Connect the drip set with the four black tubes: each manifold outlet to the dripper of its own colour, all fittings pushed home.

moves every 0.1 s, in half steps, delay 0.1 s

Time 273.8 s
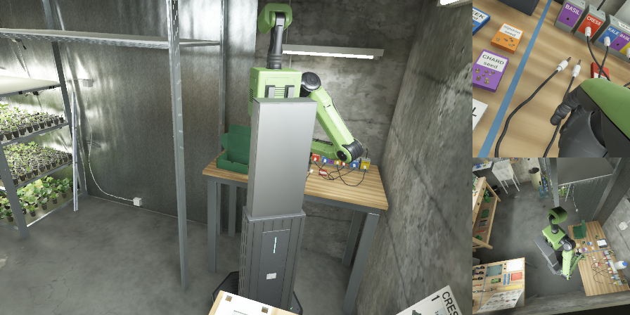C524 R601685620482597485551522583061t518504624i519595626m504564616r490540566e630615541

Rt497489498i504506499m502528503
Rm500511499
hold
Rm500503500
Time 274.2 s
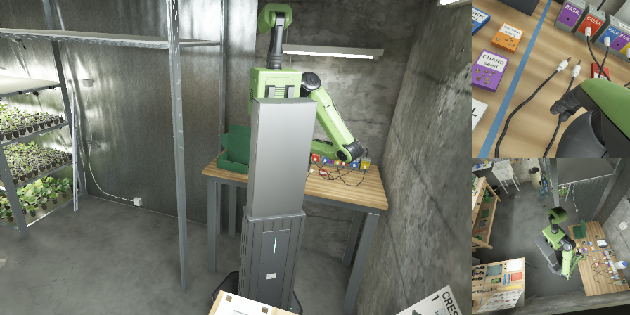C524 R601685620482597485551522583096t515488623i524605625m506605625r490540566e630615541

hold
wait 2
R509500507498516500500t500509502i500495501m500496500
R516500512496532501500t500517502i500488501m500488500
R520500516496538501500t500516501i500489500
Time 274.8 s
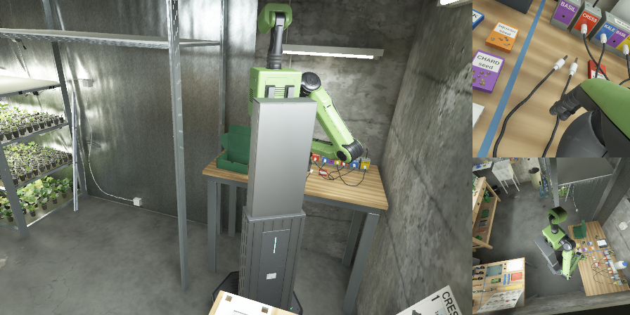C524 R602685620481597486556523579096t515492624i524601626m506604625r490540566e630615541

R520500516496540501500t500511500m500488500
R520500516498540500500t500509499i500493499m500488500
R518500514498540498500t500512500i500489500m500488500
R520498514498538498500t500513500i500488500m500488500
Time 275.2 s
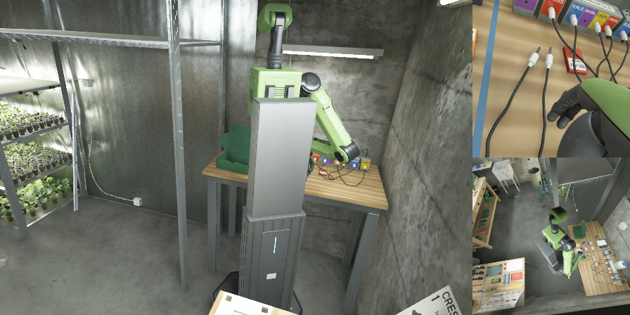C524 R606685624477597490576524560066t515508624i524589625m506588625r490540566e629618546

R518498514498538498500t500511500i500488500m500488500
R518500514498540498500t500509500i500488500m500488500
R518500514498540496500t500504500
R518500514499540496500t500503499i500498499m500498499
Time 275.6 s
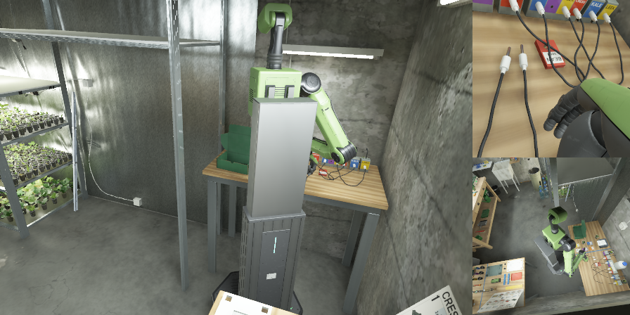C524 R610685626476597495590524536037t515521625i524574626m506574626r490540566e628621551

R518500512499538496500t500501500i500497500m500497500
R518502512499538496500i500499500m500499500
R518504512499540496500t501506499i500495500m500495499r500500499
R516504512499540494500t500502500i500497500m500497500r500500501
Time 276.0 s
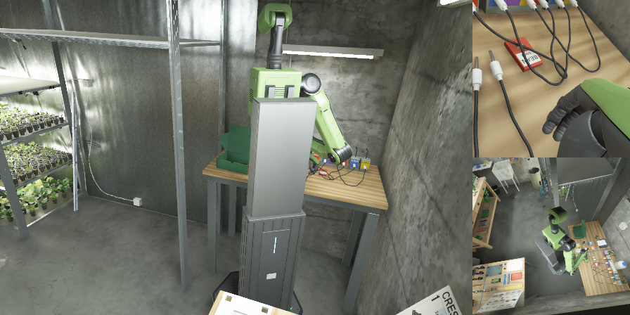C524 R613686629479598501597521509033t515523624i524570625m506570625r490540566e626624556

R516504512499538494500t500504499m500498499r500501500
R516504512499538494500t500509498i500496499m500496499r500501498
R515506510499538492500t500501500i500499500m500499500r500500499
R516506512499538492500t500506499i500496499m500497499r500500499
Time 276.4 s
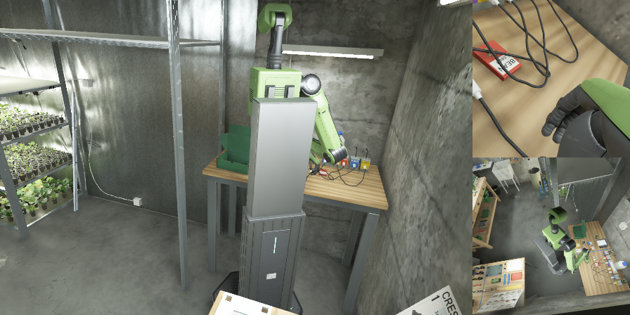C524 R617687632484598506597517481021t515530623i524566625m506566624r490541565e623627562

R516506512499538492500t500494501i500502500m500502501r500499502
R516506512499538490500i500502500
R515508510501538490500t500495501i500503501
R516508512501538490500
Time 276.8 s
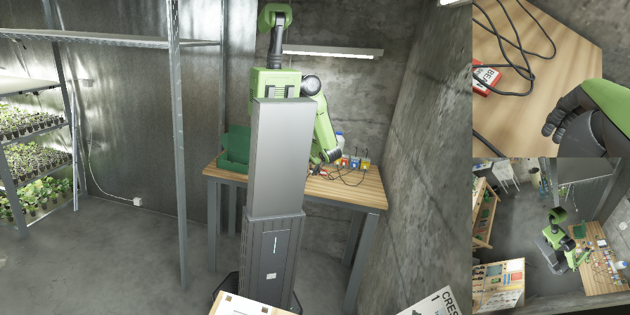C524 R620688634492599509589511455026t515527624i524567625m506567625r490540566e620629569

R518508512500538488500
R518506512502538488500
R516506512502536488500
R509504507501522492500
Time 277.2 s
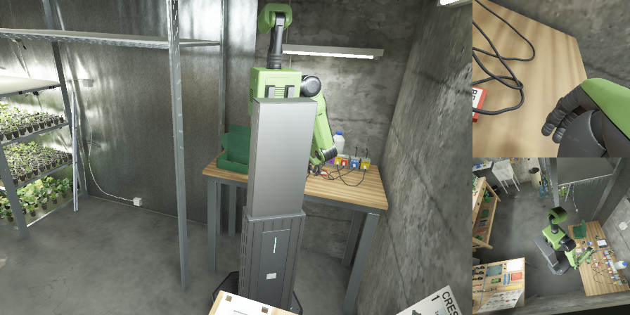C524 R624690637503599511574505433027t515526624i524568625m506568625r490540566e617631576

hold
hold
R500500500500500500500
R500500500
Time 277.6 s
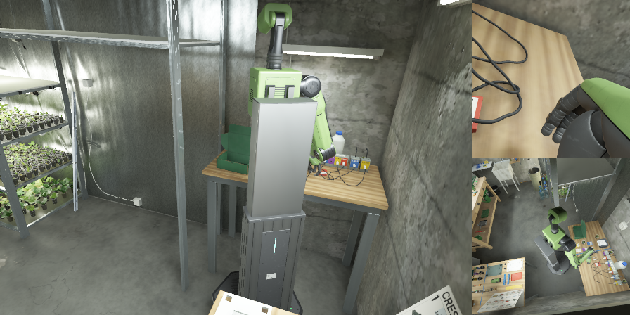C524 R625690637506599511570504428027t515526624i524568625m506568625r490540566e616631579

B501500500
B510500500
B525500500
B541500500
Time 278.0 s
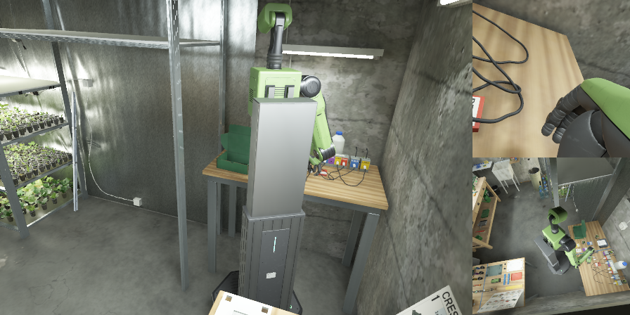C524 R625690639506599511569504428027t515526624i524568625m506568625r490540566e616631581

B549500500
B549500500
B540500500
B524500500
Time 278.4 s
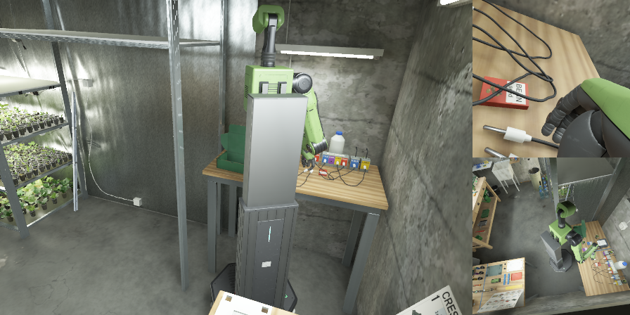C524 R620691660506599510570503428027t515526624i524568625m506568625r490540566e612631598

hold
hold
hold
hold
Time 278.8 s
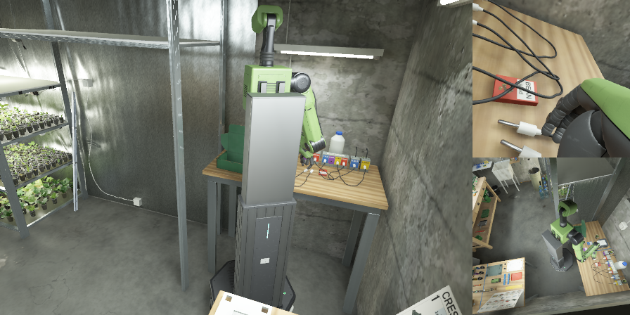C524 R620690662506599511569504428027t515526624i524568625m506568625r490540566e610631604

hold
R496516515494506501500
R495528521490514501500
R494534517486516502500
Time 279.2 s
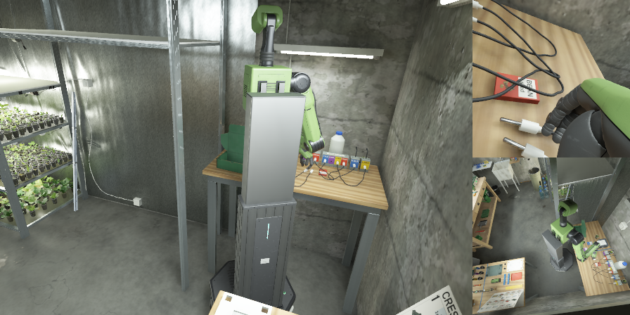C524 R619692664506600508567502426027t515526624i524568625m506568625r490540566e610631606

R495532511488512502500
R499528504
R500522500500502502500
R500512498
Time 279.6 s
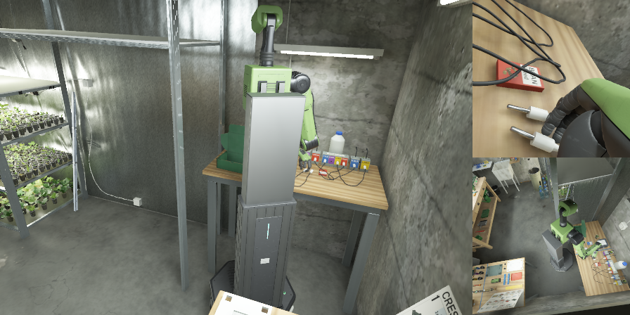C524 R619699665505600501562498422027t515526624i524568625m506568625r490540566e605632614

R500506498
hold
Rt499499501m500501501
Rt499503501i500495500m500497501
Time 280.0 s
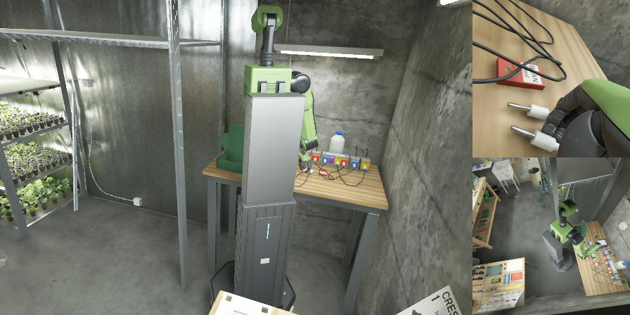C524 R618699665505600502562499421027t516526624i524568626m506568625r490540566e604632614

R502504498m500496501
R502504498t499504500i500494500m500495500
Rt499506500i500494500m500494500
Ri500494500m500495500
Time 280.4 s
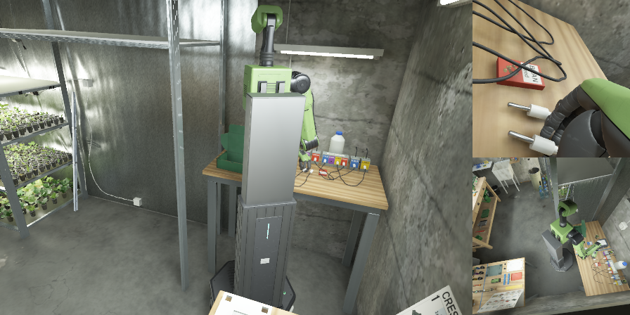C524 R618699666505600502562499422020t516528625i524562626m506564625r490540566e604632614

R503506496t499506500i500494500m500495500
Rt499507499i500494500m500495500
Rt499503499i500499500m500495500
Rt499505499i500497499m500499500
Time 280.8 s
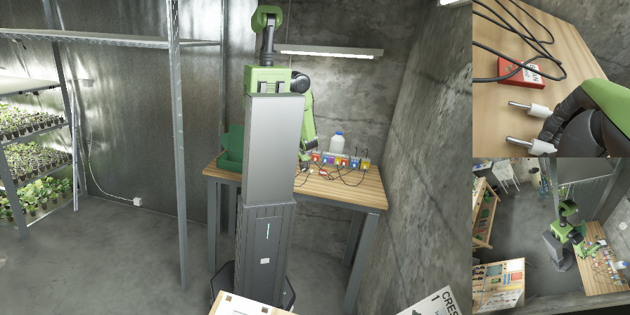C524 R618699666505600503562499422013t516530626i524557626m506559626r490540566e604632614

Rt500516495i498493497m500496497r500500498
Rt502527490i497488495m499492495r500500497
Rt503533486i497485494m499488494
Rr500500497
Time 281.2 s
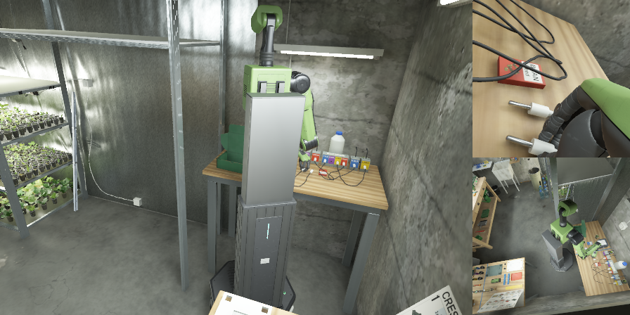C524 R618699666504600503562499422010t516532625i523556626m506557624r490540564e604632614

Rr500500497
R507502495t502530487m499488494
R505486495500496498500t502531487r500500497
R505466495504492499500
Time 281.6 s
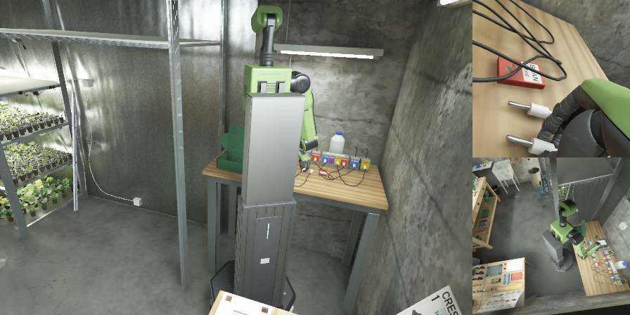C524 R618699666505600502562499422009t516533624i525556626m506557625r490540561e604632614

R504450498512484498500r500501497
R502444498518480500500
R503448510514476500500
R506460528504476503500r500501498
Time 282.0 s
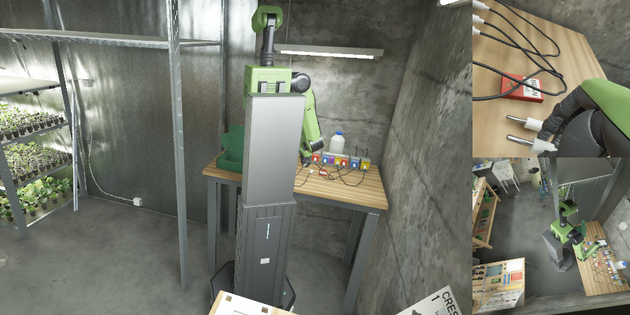C524 R619689666505599512571505430009t516533625i525556626m506557625r490541558e609631607

R510486549491480505500
R514506563483484508500
R514516563485482510500r500502499
R513516555495478509500
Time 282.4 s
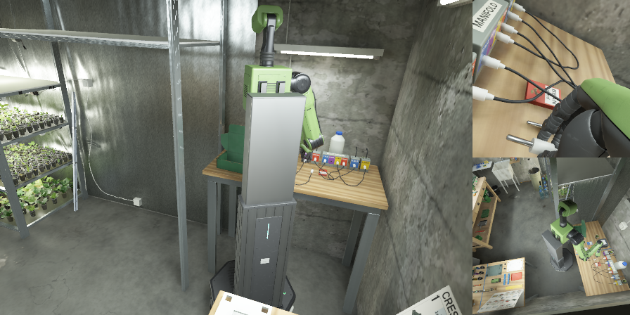C524 R621687676498600506580505440009t516533625i525556626m506557625r490542556e611630613

R511520543503476508500
R510522533507478507500
R506516519506486503500
hold
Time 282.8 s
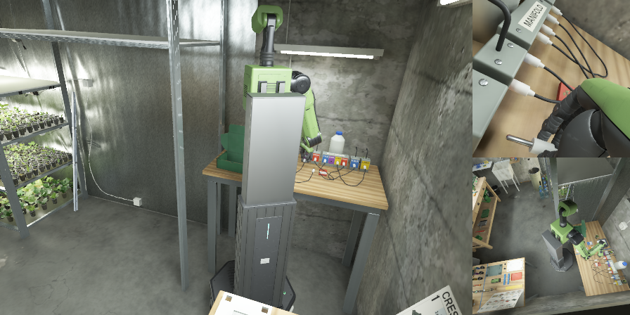C524 R623691684492599506588510453009t516533625i525556626m506557625r490544555e610629620

hold
R500500500
hold
hold
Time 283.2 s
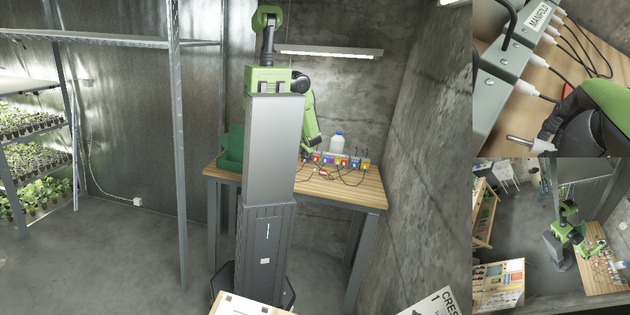C524 R623691685492599507588511454009t516533625i525556626m506557625r490544555e610629620

hold
R503498510500510498500
R506498517500518498500
R507498521
R506500517
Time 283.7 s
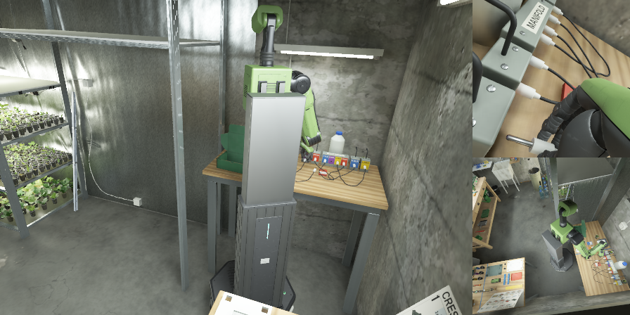C524 R624691686493599508585510449009t516533625i525556626m506557625r490544555e609628623

R506500515
R505500511
R503498508502500500500
hold
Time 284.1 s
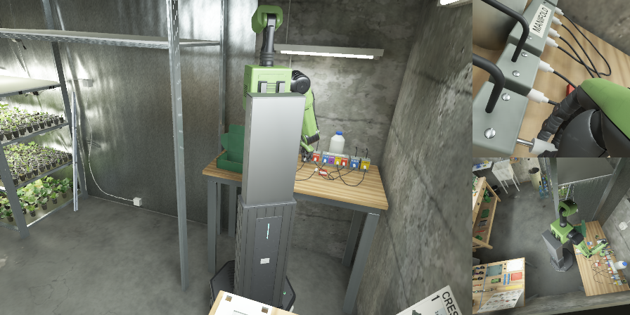C524 R625691690493599508584510447009t515533624i525556626m506557625r490544555e608627626

hold
R500500500
hold
hold
hold
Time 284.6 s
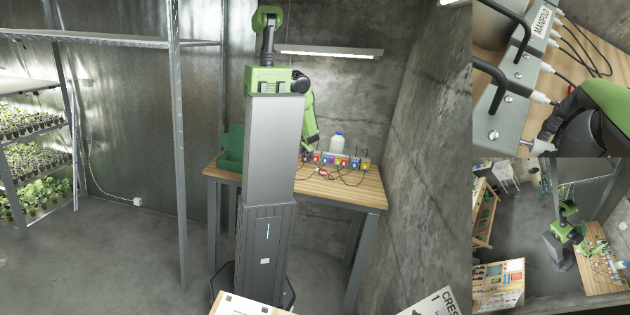C524 R625691690493599508584511447009t515533624i525556626m506557625r490544555e609627626

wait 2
R501498508t505542478i494479490m499482490
R502496518500500502500t507546473i493476488m499479488
R505498524500494502500t507547473
R507500525502486504500t507547472
R509500527504486503500i493475487m498478487
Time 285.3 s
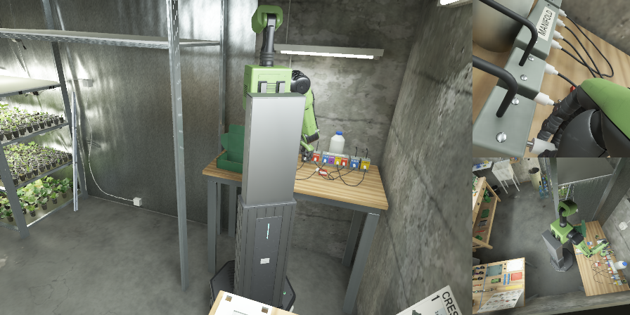C524 R626691692492599508585511448008t515534624i525556626m506557625r490544555e608627629

R508498529504488501500
R509496535
R509496541504496501500
R508494543506498501500
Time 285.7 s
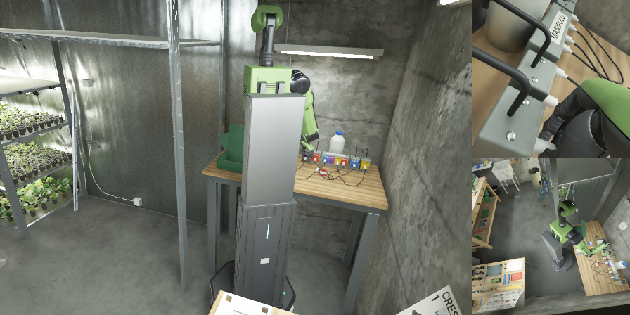C524 R626691693490599507588512454008t515534624i524557626m506557625r490544555e608626630

R509494539
R506494530
hold
hold
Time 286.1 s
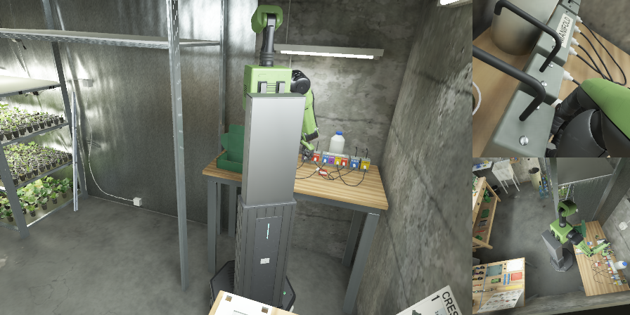C524 R627691696489599507588513454008t515534624i524557626m506557625r490544555e608625632

R504498516
R502500502504498498500
R501500494
R501502490502498498500
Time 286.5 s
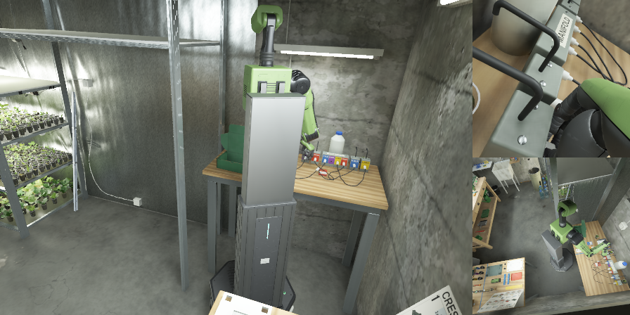C524 R627691696490599508588513455008t516534624i524557626m506557625r490544555e608626631

R501502490
hold
R501502492
hold
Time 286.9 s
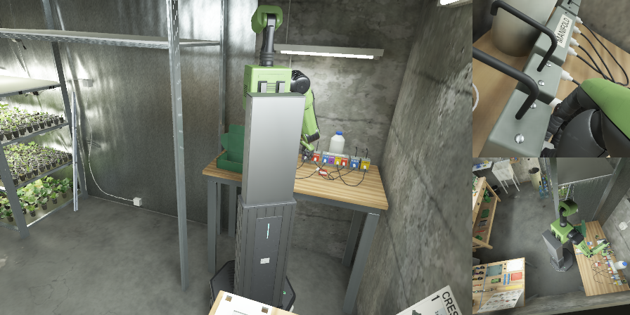C524 R627691695490599510589513456008t517534625i524557626m507556624r490544555e609626629

Rt505547473i494474487m498479488
Rt503537482i496482491m498486492r500499502
R501502494t500513495i498498497m499500498r500499505
Rt498496499i499509499m501510500r500497508
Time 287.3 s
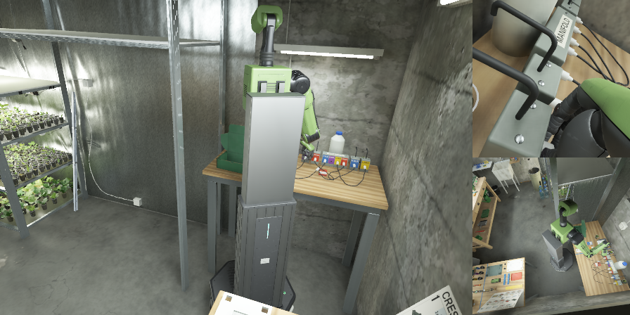C524 R627691696490599510589513456008t517533625i524557626m506556624r490543556e609626628

Rt498493500i499511500m501512501r500499506
Rt498493500i500511501m501511502r500499505
Rt498494500i500505501m500504501r500499504
Rt500498500i500501500
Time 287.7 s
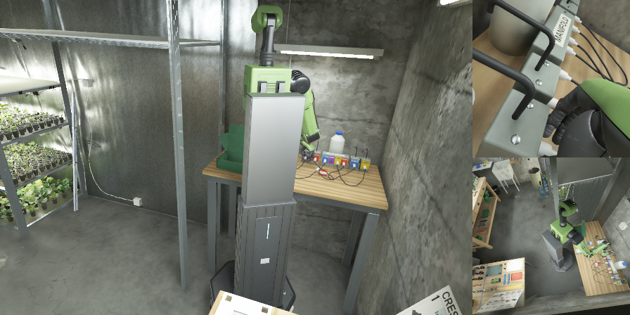C524 R627691694490599509589513456025t515527624i523567625m506567625r490541563e609626628

Rt500501500i500498500
Rm500499500
R498494498
R495472489496502499500
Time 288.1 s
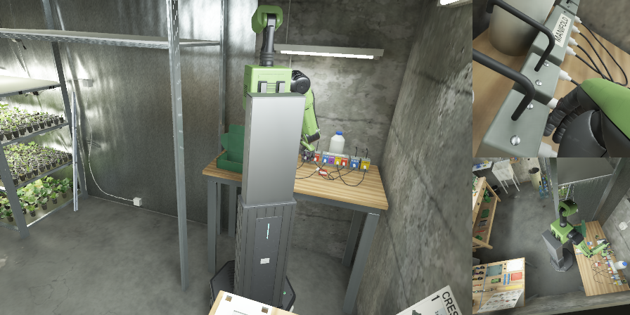C524 R627691695490599509589513456026t515526624i523567626m506568625r490540566e609626628

R493452475491506495500
R497460446493510491500
R502484417496514486500
R507502398498516486500
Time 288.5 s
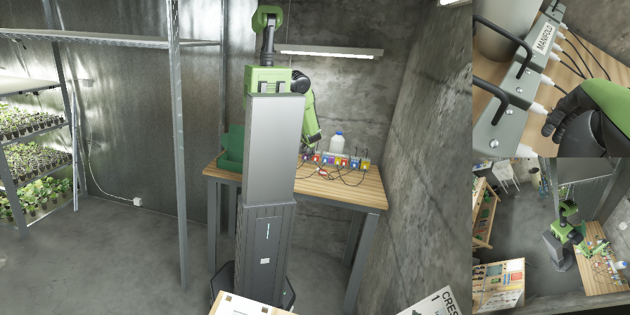C524 R626684689494600506587508452025t515527624i523567626m506567625r490540566e611627625

R509508396500516486500
R507512400500516488500
R506514406500514488500
R506512417499512490500
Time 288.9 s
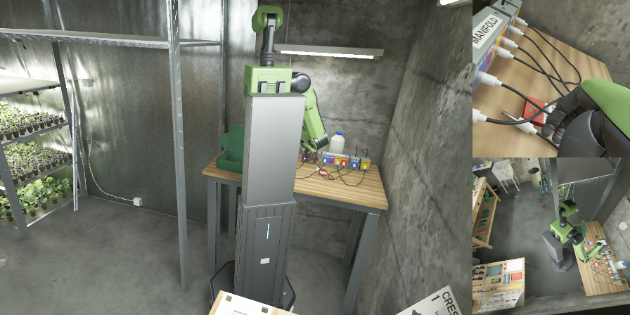C524 R628685668505600506582499442025t515527624i523567626m506567625r490540566e616628608

R505508431499510492500
R503504459
R500502484
hold
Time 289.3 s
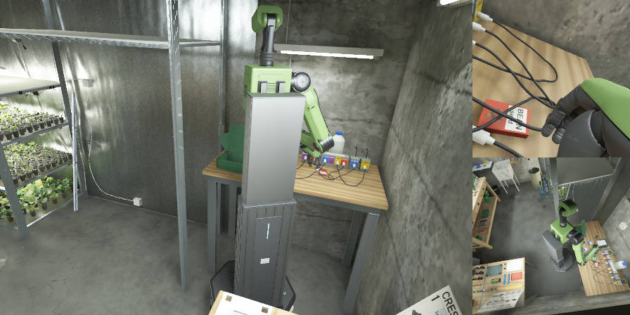C524 R630687654511599505578495437025t515527624i523567626m506567625r490540566e619627597

R498502502
R500504502498502500500
R503522508496508501500
R504540514494514501500
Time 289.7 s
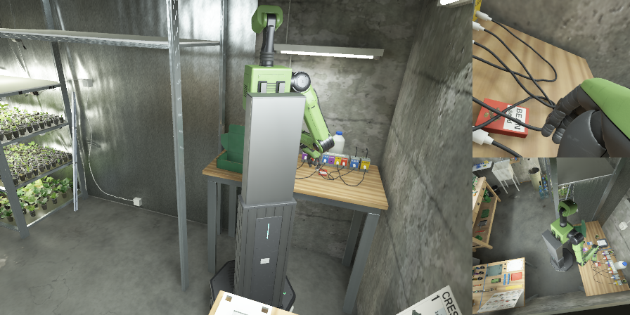C524 R630688654511599505577494437025t515527624i523567626m506567625r490540566e619627597

R502546514494512503500
R501542508499506504500
R500536502
R502526498502500504500
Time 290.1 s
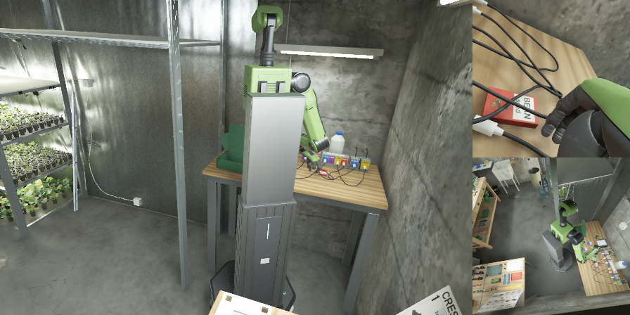C524 R630696656509600501572494431025t515527624i523567626m506567625r490540566e614629603

R500514498
hold
hold
Rt499497501
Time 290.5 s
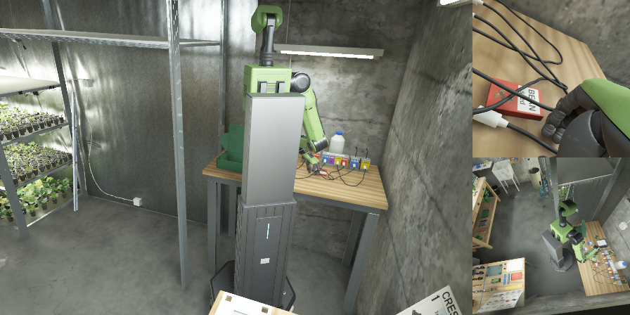C524 R630699656508600502573496431023t516529624i523567626m506567625r490540566e613630604

Rt499500501i500495500m500496500
R506504497t499501501i500494500m500495500
Rt499502501i500494500
Rt499503500i500494500m500495500
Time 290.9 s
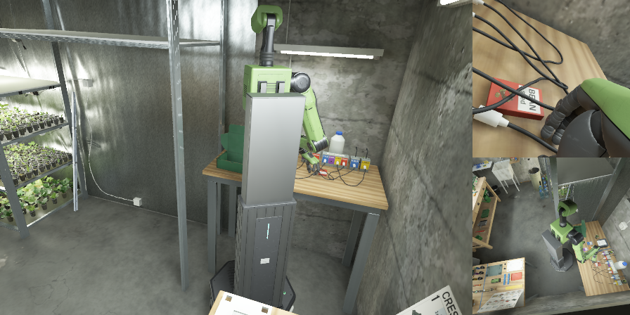C524 R629699657508600502573496431019t516530624i524563626m506564625r490540566e613630604

Rt499504500i500494500m500495500
Rt500504500i500494500m500495500
Rt500504500i500494500m500495500
Rt500505500i500494500m500495500
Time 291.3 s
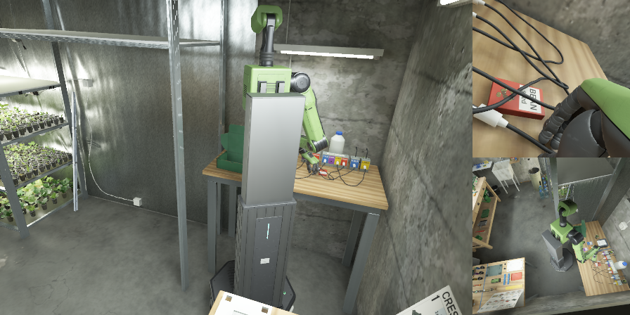C524 R629699657508600503573496431011t515532625i524556626m506559625r490540566e613630604

Rt500506500i500493499m500495500
Rt500507499i500493498m500495500
Rt500508499m500495500
Rt500509499m500495500
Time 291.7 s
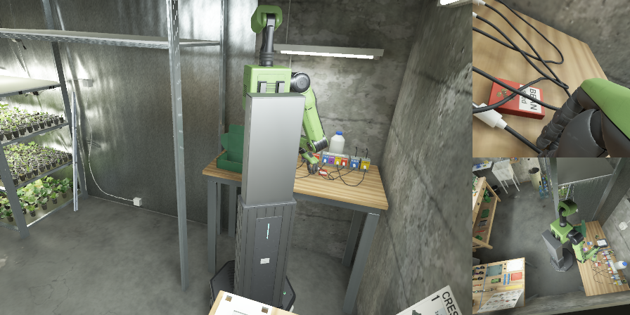C524 R629699657508600503573496432002t515534625i524549625m506553625r490540566e613630604

Rm500495500
Rt500510499
R507506491t500511499
R498506486498502500500t500512498
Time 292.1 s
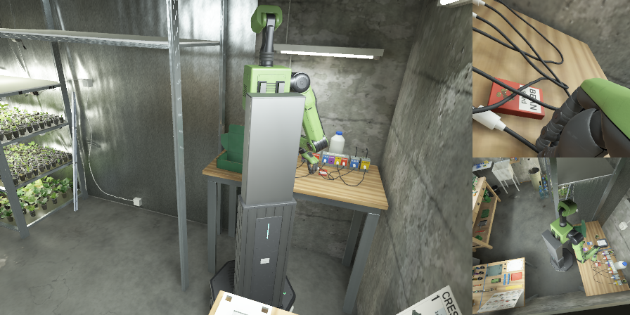C524 R629699657508600503573496431000t515535626i524547625m506548626r490540566e613630604

R487508477498504500500t500511496i499499500m500496498r500500499
R478508471498506502500t500518494i498495498m499493496r500500497
R470506468498506502500t501524491i496491496m498491494
R468506468498506502500r500500497
